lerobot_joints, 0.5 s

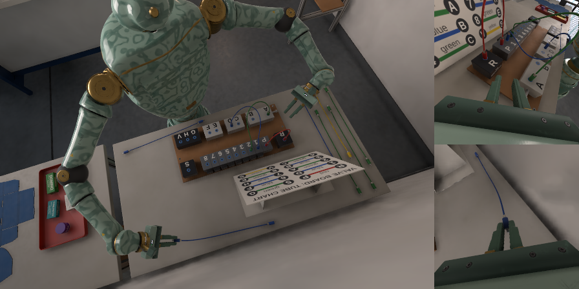R joints 60 66 -68 68 -74 56 -79, 566 -440 898, 48 48 -74, 70 -71 -1, 12. L joints 71 60 -86 68 -60 85 -128, 494 316 917, 0 -82 -57, -100 0 1, 24. Torso joints 342. Base. Camera 653 -192 1801, -29 17 -94, 66 75 -7
{"right_j1.pos": 59.8, "right_j2.pos": 65.6, "right_j3.pos": -67.9, "right_j4.pos": 68.1, "right_j5.pos": -74.5, "right_j6.pos": 55.7, "right_j7.pos": -78.8, "right_grip.pos": 11, "left_j1.pos": 71.1, "left_j2.pos": 60.0, "left_j3.pos": -86.3, "left_j4.pos": 67.9, "left_j5.pos": -60.4, "left_j6.pos": 84.6, "left_j7.pos": -128.0, "left_grip.pos": 21, "t1.pos": 342.1, "forward.pos": 0.0, "left.pos": 0.0, "turn_left.pos": 0.0}

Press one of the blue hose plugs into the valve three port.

{"right_j1.pos": 49.7, "right_j2.pos": 74.2, "right_j3.pos": -63.5, "right_j4.pos": 64.0, "right_j5.pos": -61.8, "right_j6.pos": 60.7, "right_j7.pos": -98.2, "right_grip.pos": 1, "left_j1.pos": 71.1, "left_j2.pos": 60.0, "left_j3.pos": -86.3, "left_j4.pos": 67.9, "left_j5.pos": -60.4, "left_j6.pos": 84.6, "left_j7.pos": -128.0, "left_grip.pos": 21, "t1.pos": 342.1, "forward.pos": -0.1, "left.pos": -0.3, "turn_left.pos": 0.0}
